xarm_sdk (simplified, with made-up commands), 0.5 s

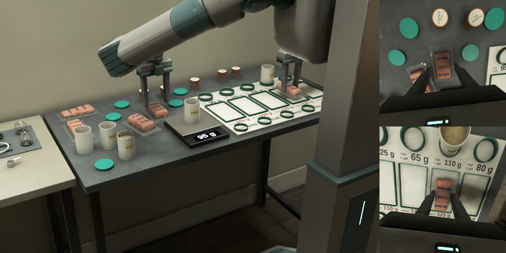R 453 -256 45, 0 0 -100, 0 -100 0, 50. L 591 285 52, 0 0 -100, 3 -100 0, 76. Base. Camera -828 911 761, 78 -42 -47, -48 -88 -1
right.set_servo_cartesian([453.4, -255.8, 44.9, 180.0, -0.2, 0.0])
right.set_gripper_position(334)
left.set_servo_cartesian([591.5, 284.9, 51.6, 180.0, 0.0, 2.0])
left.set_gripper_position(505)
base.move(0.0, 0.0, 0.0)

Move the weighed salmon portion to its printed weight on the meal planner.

right.set_servo_cartesian([453.5, -255.8, 25.8, 180.0, -0.1, -0.1])
right.set_gripper_position(199)
left.set_servo_cartesian([592.0, 284.6, 16.0, 180.0, -0.1, 0.1])
base.move(0.2, 0.1, 0.0)
